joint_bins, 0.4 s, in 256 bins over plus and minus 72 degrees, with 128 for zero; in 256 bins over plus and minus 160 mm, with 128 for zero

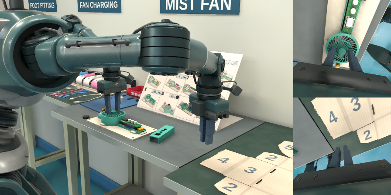R joints 106 64 -118 104 -86 76 -144, 439 -339 99, 0 0 -100, 3 -100 0, 10. L joints 98 40 -114 121 -95 71 5, 366 143 62, 0 1 -100, -96 -27 0, 35. Torso joints 371. Base. Camera -109 -980 452, 47 84 -27, 87 -49 0

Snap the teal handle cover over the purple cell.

128 128 128 128 128 128 128 24 130 120 131 123 134 129 148 114 128 128 128 128
